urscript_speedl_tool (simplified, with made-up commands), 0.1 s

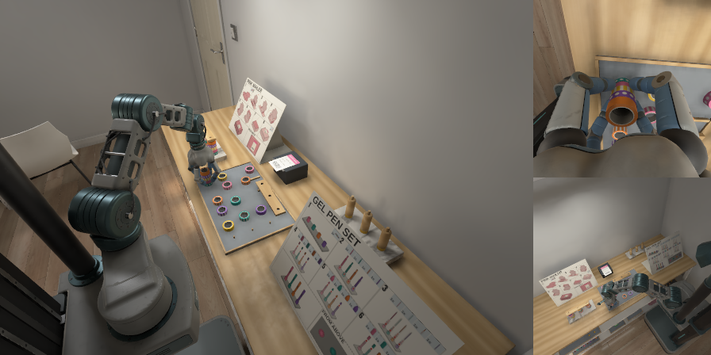R -297 715 884, 0 100 0, 97 0 -26, 38, tips 0 -28 157, 29 0 157, 0 29 157, -28 0 157. Base. Camera 757, -3 64 77, 100 5 0

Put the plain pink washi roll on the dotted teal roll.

speedl(in_tool([0.000, 0.000, 0.000, 0.00, 0.00, 0.00]), a=5)
rq_move(178)
set_thumb([0.000, -0.038, 0.001])
set_index([0.027, 0.000, 0.001])
set_middle([0.000, 0.027, 0.001])
set_ring([-0.032, 0.000, 0.001])
set_base([0.000, 0.000, 0.00])
